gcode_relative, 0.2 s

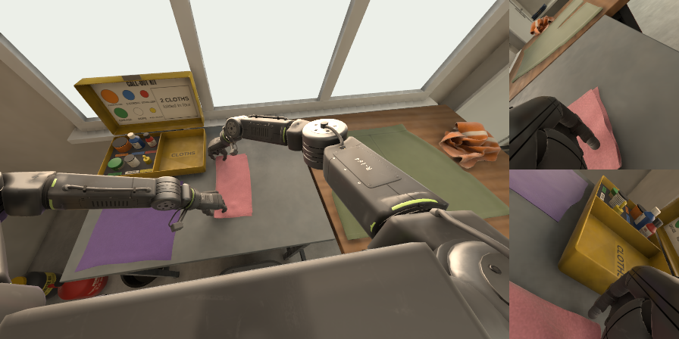R 581 75 21, 0 0 -100, 26 97 0, 17, tips 13 18 104, 13 60 106, 5 36 62, -8 33 55, -18 32 50. L 344 89 21, 0 0 -100, -11 99 0, 17, tips 12 -19 105, 12 -60 106, 5 -37 62, -8 -34 55, -18 -33 49. Base. Head -9 56. Camera 124 -9 595, 55 -8 -83, -15 -99 0

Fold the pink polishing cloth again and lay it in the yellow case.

T1 G91 G1 X-0.4 Y-0.8 Z18.1 A-0.1 B0.1 C-0.2 S25.5
T1 M100 (thumb) 0.0 -5.2 0.9
T1 M100 (index) 0.0 4.6 0.0
T2 G91 G1 X0.7 Y0.0 Z18.0 A0.0 B0.0 C0.5 S25.0
T2 M100 (thumb) 0.0 5.9 0.0
T2 M100 (index) 0.2 -6.1 0.0
T2 M100 (little) 0.1 0.3 1.1
